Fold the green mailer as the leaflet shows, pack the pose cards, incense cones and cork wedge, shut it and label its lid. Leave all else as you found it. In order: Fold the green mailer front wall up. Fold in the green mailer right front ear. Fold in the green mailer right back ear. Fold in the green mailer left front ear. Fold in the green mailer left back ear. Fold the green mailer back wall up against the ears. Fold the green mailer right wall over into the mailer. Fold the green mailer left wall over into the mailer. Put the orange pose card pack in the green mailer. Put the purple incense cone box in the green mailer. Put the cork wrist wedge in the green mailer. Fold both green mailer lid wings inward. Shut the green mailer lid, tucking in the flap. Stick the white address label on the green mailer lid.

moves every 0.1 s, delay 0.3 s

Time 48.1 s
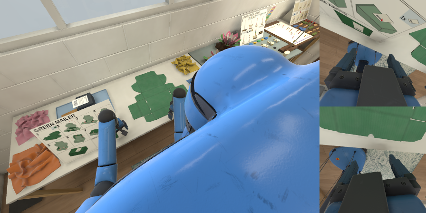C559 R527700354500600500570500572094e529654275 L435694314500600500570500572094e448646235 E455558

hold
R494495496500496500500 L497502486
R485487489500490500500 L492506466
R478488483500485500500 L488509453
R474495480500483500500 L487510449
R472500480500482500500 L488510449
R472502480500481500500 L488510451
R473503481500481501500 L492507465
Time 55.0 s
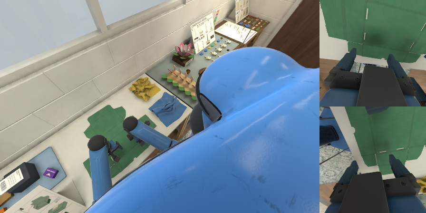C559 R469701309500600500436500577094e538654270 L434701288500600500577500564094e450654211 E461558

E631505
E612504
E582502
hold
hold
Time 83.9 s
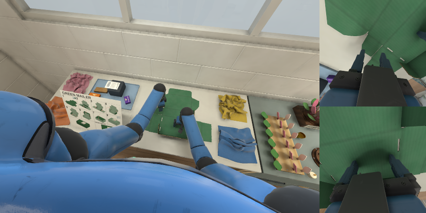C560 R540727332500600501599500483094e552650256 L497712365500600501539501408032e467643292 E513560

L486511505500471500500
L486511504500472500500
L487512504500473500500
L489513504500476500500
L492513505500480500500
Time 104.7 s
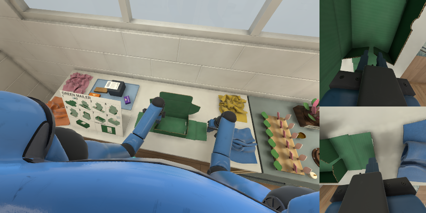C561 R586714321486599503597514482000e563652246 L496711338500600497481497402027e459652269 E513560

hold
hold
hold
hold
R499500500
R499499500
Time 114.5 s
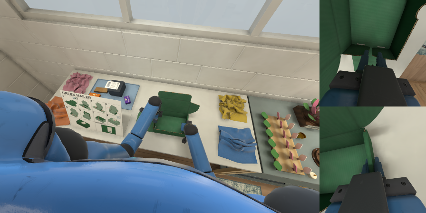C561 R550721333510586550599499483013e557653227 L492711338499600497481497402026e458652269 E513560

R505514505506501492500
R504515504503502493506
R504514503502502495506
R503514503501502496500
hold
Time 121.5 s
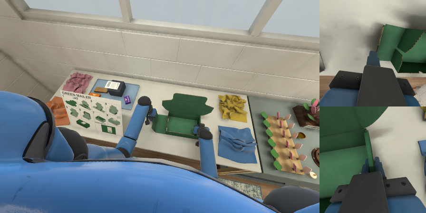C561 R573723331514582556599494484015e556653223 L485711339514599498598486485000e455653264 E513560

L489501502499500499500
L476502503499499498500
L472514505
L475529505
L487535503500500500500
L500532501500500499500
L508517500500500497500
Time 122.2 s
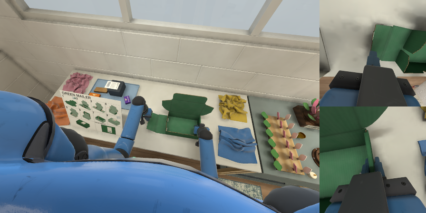C561 R573723331514582556599494484015e556653222 L475715340516599497598484486000e453653263 E513560

L511502499500500496500
L512490499499500496500
L513484499499500496525
L519481498501500495500
L525481496503499495540
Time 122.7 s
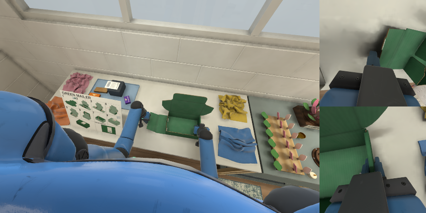C561 R573723331514582556599494484015e556653222 L477725340521598497597479486000e453653264 E513560

L527481496504498496540
L527480496505498496540
L526478497506498496540
L526479497506498496540
L527482497506498496500
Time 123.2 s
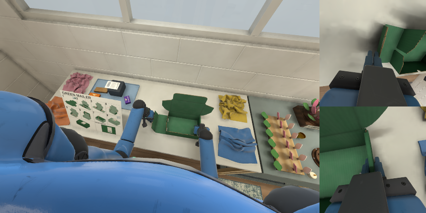C561 R573723331514582556599494484015e556653222 L488713338529596502595472486021e453653259 E513560

L529487497505498495500
L532493496503499494500
L533500495501499495500
L533508495500500497500
L530513496500500499504
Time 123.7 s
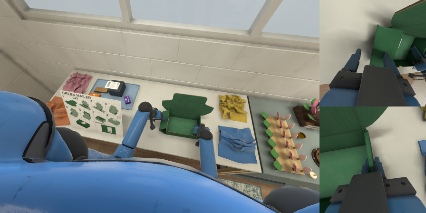C561 R573723331514582556599494484015e556653222 L503704336536592514593466486068e452653254 E513560

L518509498
L506505501501500500488
L507510503504499503500
L510518504508498507473
L507519506511497509500
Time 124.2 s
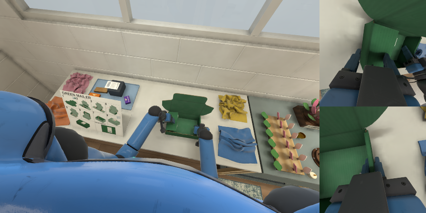C561 R573723331514582556599494484015e556653222 L517707334539591515592463487072e453653256 E513560

L500518508512497511466
L497518508513498511500
L499519509513498510486
L499519509512499511500
L500517508510500510490
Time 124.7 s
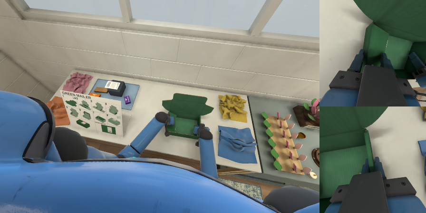C560 R574723332514582556599494484015e556653223 L518716337521591536597483485038e454653256 E513560

L497512506506499506467
L497509505
L498506505
L499504505
L498502504
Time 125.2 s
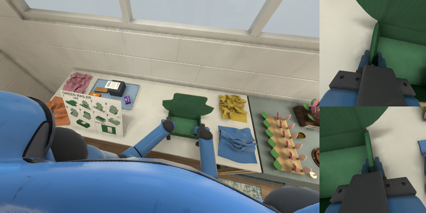C560 R574723332514582556599494484015e556653223 L515721339508587549599499485016e455653257 E513560

L498501504
L498499504
L498497503
L499496503
L499496503
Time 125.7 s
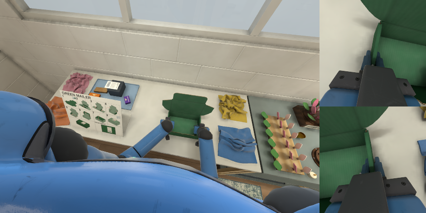C561 R573723331514582556598494484015e556653222 L514721339508587549599499485014e454653256 E513560

L499497503500500500500
hold
hold
hold
L499504505503499501506
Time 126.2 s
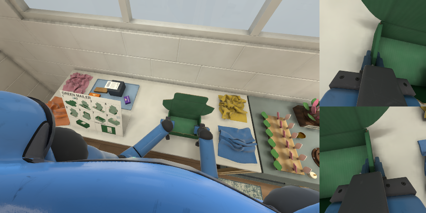C561 R573723331513582556599495484016e555653222 L514720340507587549599500484013e454653256 E513560

L499509506507499503500
L498511507509499504500
L498515507508499506506
L498515505
L498513504503499502506
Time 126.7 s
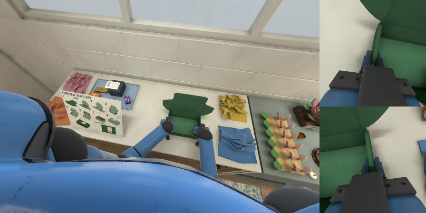C560 R573723332514582556598494483015e556653223 L515722341506584554599503484015e455653257 E513560

hold
L499511504
L499511504502499501510
L499511504502499502505
L499511505
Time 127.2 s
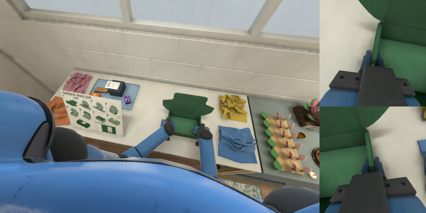C560 R573723332514582556598494483015e556653224 L514723342503582557599507484016e456653257 E513560

L499511505503499501500
hold
hold
hold
hold
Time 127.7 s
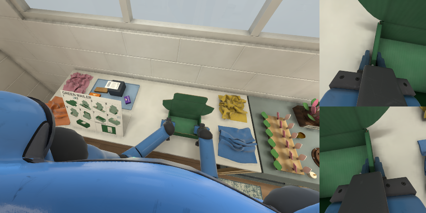C560 R573723332514582556598494483015e556653224 L514723342503582557598507484021e456653258 E513560

L499510505503499501496
L499508505
L499507505
hold
L499507504503498500496
R499506499501499500500 L500504502501499500500
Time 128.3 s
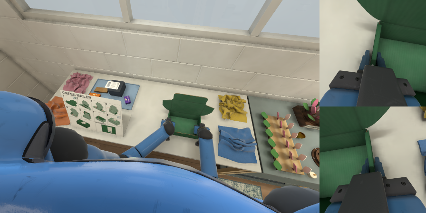C560 R573723332514582556598494483015e556653223 L514723342503582557598508484018e456653258 E513560

R498503499500500500500 L499501500500500500496
R491502498501503500500 L493500504501503500500
R483502497501506499500 L487500509501506500500
R477502495501508498500 L482500512502508500500
R473502494501509499500 L480500515502510500500
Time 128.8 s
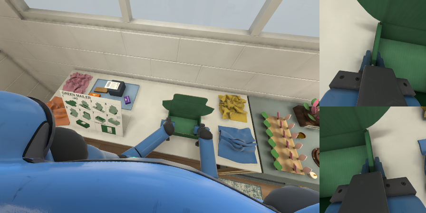C561 R571722330514583555598495481015e555653221 L512723341504583556598507482016e453653255 E513560

R471502494501510499500 L479500516501510501500
R471503495501510499500 L480500516501510501496
R473503496501509499500 L482500515502509501500
R477503496501508499500 L485500513502507501500
R485503497 L491500508502504501500
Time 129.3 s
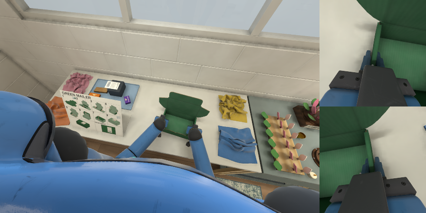C561 R560722328523582552594495466015e558653222 L503722348514583555594506466016e451653252 E513560

L496501504
R498503500
L500501502
hold
hold
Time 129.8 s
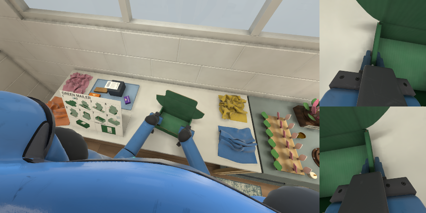C561 R552722326528582550590495457015e558653223 L498722351519582553590507457015e450653252 E513560

R499502500501500499517 L500500502501499500516
hold
hold
hold
hold
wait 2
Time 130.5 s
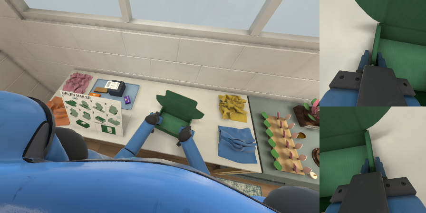C561 R551722326528582550590495457032e558653223 L498722352519582553590506457031e450653252 E513560

hold
R499496500499501502500 L500495500497500499500
R499483501496501506500 L503482499492500498500
R497470495492500509500 L500469493487500500500
R491462481488500509500 L492462481484500504500
R489464477486500507500 L489464477485500506500
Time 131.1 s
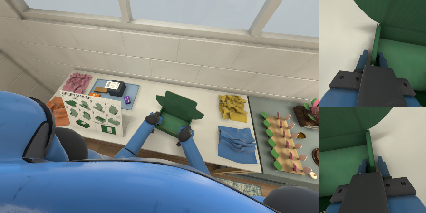C561 R551721326526584548590497457032e558653223 L498720351520584551590504457031e451653252 E513560

R491472483487500506500 L491472482488500506500
R494479489489500505500 L494478489489500505500
R495481491489500505500 L496480491489500505500
R497485494491500504500 L497485494491500504500
R499493497 L498493497
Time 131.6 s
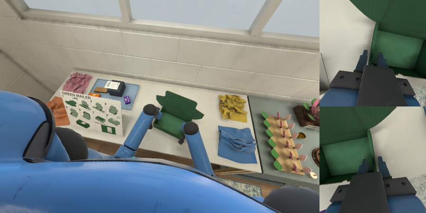C561 R547702317512596527591500457032e558653224 L494702342513596526590500457031e452653256 E513560

L499498499499500501500
L500499499
hold
hold
hold
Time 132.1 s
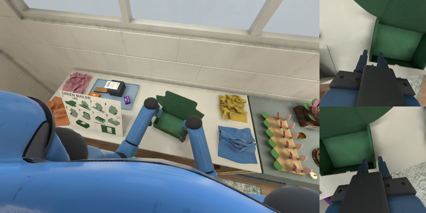C561 R546698315509598519591500458032e557653227 L493698340509598519590500457031e454653258 E513560

L499501500
hold
R500500499
hold
hold
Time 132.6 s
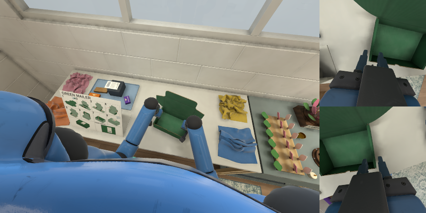C561 R546698315509598519591500457032e557653227 L493698340509598519590500457031e454653258 E513560

L500499500
R500495500e500495500 L500495500e500495500
R500486500e500486500 L500487500e500486500
R500479500e500480500 L500479500e500480500
R500476500e500479500 L500476499e500479501
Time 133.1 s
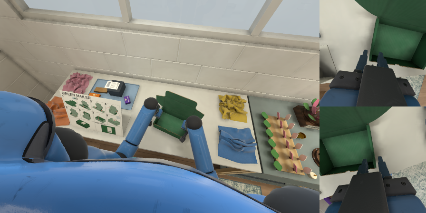C561 R546698315509598519590500457032e557653226 L493698340509598519590500457031e454653258 E513560

R500477500e500480501 L500476499e500480501
R500480500e500480500 L500480500e500480500
R500488500e500482499 L500488500e500482500
R500496499 L500496500
hold
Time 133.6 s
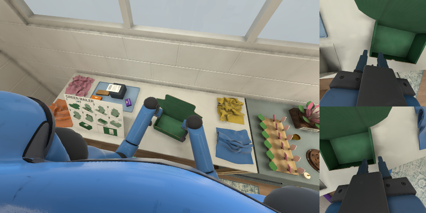C561 R546697315509598519591500457032e557653227 L493696340509598519590500457031e454653259 E513560

hold
hold
hold
B500501499
B498505494
B495510485
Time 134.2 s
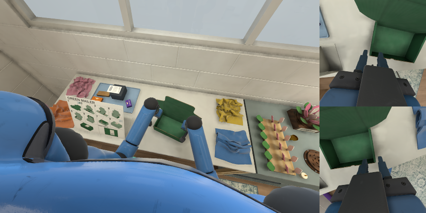C561 R546698315509598519591500457032e557653226 L493698340509598519590500457031e454653258 E513560

B492515476
B490521467
B488527459
B486531452
B485535446
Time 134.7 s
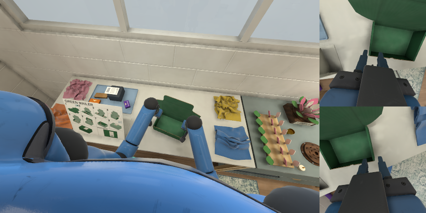C561 R546698315509598519590500457032e556653226 L493698340509598519590500457031e453653258 E513560

B484538441
B483541436
B481543433
B481545430
B481546429
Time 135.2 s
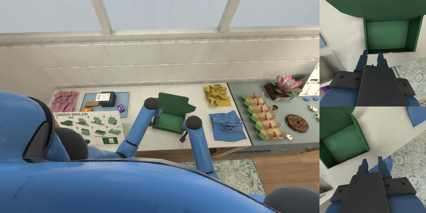C561 R546698315509598519591500457032e557653226 L493698340509598519590500457031e453653258 E513560

B481546430
B481544432
B482543433
B483540438
B484537443
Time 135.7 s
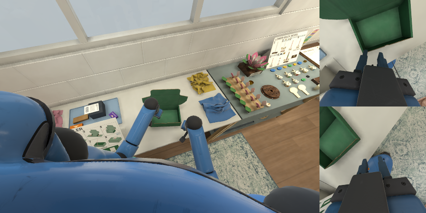C561 R546698315509598519591500457032e560653229 L494698340509598519590500457031e456653258 E513560

B486533449
B487528455
B489523462
B491519470
B494513480
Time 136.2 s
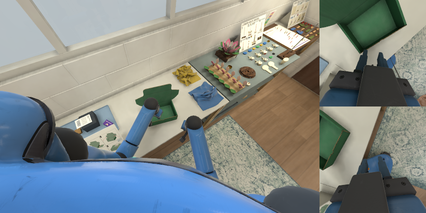C561 R547698315509598519591500457032e558653227 L494698340509598519590500457031e454653259 E513560

B496507489
hold
hold
hold
hold
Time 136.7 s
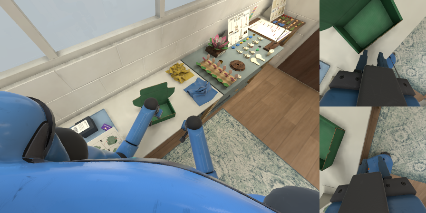C561 R546698315509598519591500457032e557653226 L494698340509598519590500457031e454653258 E513560

hold
hold
L476496500500490500540
L454493500500480501500
L445492500499477502500
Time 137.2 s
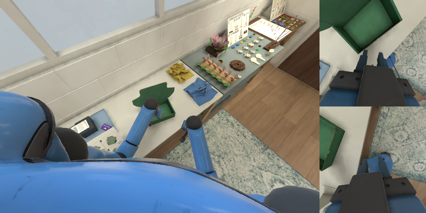C561 R546698315509598519591500457032e557653226 L493698340509598519590500457031e454653258 E513560

L443492500499476502500
L443493500499475501500
L443494501499476501500
L443495502499476502500
L443496502499475502500
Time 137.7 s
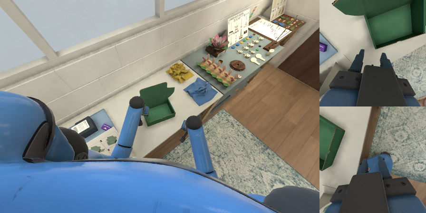C561 R546698315509598519591500457032e557653227 L465694340499598519600501498064e451653252 E513560

L443498503499476502500
L442499503499476502500
L442500503498475502500
L443501502498476501500
L443502498499476501500
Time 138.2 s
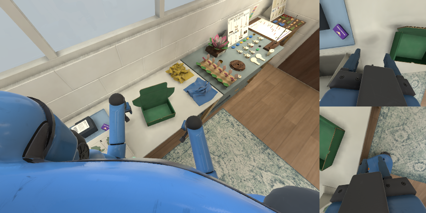C561 R546698315509598519591500457032e557653226 L433692341490598514590503543071e451653255 E513560

L443502493499476501500
L445502487498476501500
L447503481498476501500
L449504475499476501500
L451505472499476500500
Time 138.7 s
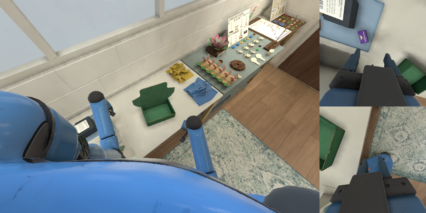C561 R546698315509598519591500457032e557653226 L399694336484599504558506581071e445652264 E513560

L454505468498476500500
L455505466498476500500
L455505465498476500500
L456506465498476500500
L457507466499476500500
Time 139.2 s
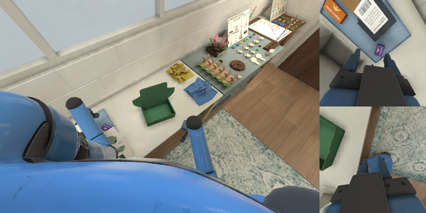C561 R546698315509598519591500457032e557653226 L376697321486599495520508598071e438651266 E513560

L457508465499476500500
L458511465499477500500
L460516466499477499500
L469521470499479499500
L476526474499481500500
